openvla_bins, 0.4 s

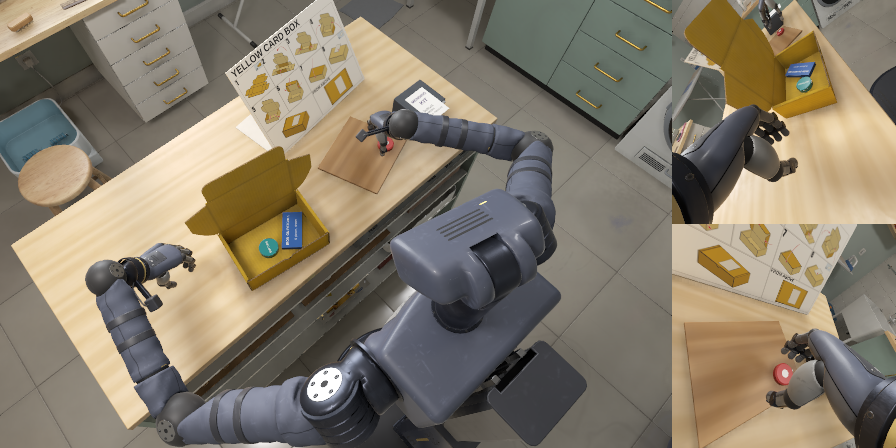R 121 -240 1315, 1 44 90, -30 -86 42, 65, tips 15 7 125, 21 87 125, 4 87 126, -12 87 121, -27 89 109. L -377 125 1102, 1 44 90, -59 73 -35, 37, tips 15 -21 124, 21 -73 125, 4 -73 125, -13 -73 122, -27 -75 110. Base. Camera 2025, -1 -44 -90

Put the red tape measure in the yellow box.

147 106 145 127 136 145 171 128 128 128 128 128 128 128 128 128 128 128 128 128 128 128 128 128 128 128 128 128 100 128 128 128 128 128 128 128 128 128 128 128 128 128 128 128 128 128 128
